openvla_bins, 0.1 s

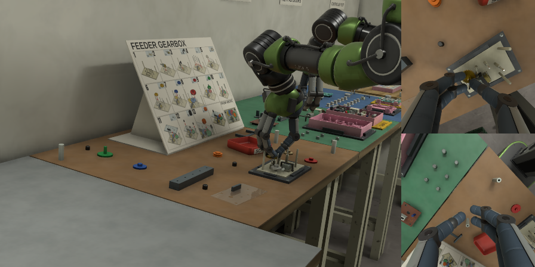R 302 -83 1530, -8 97 25, 25 26 -93, 8, tips 0 -13 145, 12 12 147, -12 12 147. L 172 41 1256, -15 96 23, 93 6 37, 4, tips 0 11 144, 12 -13 146, -12 -8 145. Base. Camera 391, 9 -96 -25

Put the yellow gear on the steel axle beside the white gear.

128 128 128 128 128 128 16 128 128 128 128 128 128 128 128 128 128 129 128 128 128 128 0 128 128 128 128 128 128 128 128 128 128 128 128
